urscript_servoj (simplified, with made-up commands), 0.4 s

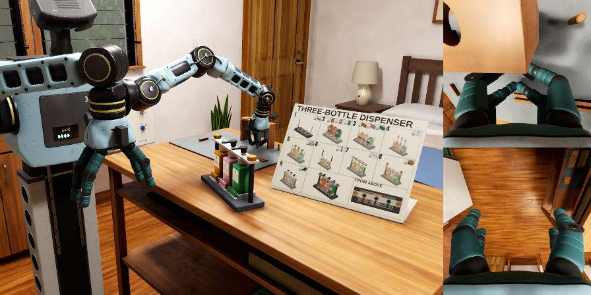R joints 114 21 -101 64 -69 98 132, 555 -125 248, 0 0 -100, 0 100 0, 112, tips 19 -66 131, 19 66 131, -19 66 131, -19 -66 131. L joints 23 115 -82 63 -55 63 -65, 78 768 42, -28 7 -96, 95 -14 -29, 17, tips 18 16 130, 19 -17 130, -19 -6 127, -19 5 127. Torso joints 662. Base. Camera 1198 -445 548, -70 64 -31, 67 74 1
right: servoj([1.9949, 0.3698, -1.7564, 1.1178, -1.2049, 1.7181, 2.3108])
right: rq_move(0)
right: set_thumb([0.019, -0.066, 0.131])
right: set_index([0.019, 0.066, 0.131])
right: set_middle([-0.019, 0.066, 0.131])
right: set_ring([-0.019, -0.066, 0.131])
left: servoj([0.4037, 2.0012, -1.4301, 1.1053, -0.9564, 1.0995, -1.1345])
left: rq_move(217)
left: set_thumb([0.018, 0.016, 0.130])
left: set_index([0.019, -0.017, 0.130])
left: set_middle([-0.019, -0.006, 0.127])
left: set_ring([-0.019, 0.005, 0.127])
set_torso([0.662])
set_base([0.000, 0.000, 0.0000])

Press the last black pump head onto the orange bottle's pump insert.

right: servoj([1.9949, 0.3713, -1.7562, 1.1191, -1.2048, 1.7178, 2.3106])
left: servoj([0.4249, 2.2219, -1.3166, 1.3528, -0.9665, 1.1947, -1.2151])
left: rq_move(250)
left: set_thumb([0.018, -0.005, 0.120])
left: set_index([0.019, 0.015, 0.112])
left: set_middle([-0.019, 0.016, 0.113])
left: set_ring([-0.019, -0.017, 0.113])
set_base([0.000, 0.000, 0.0001])
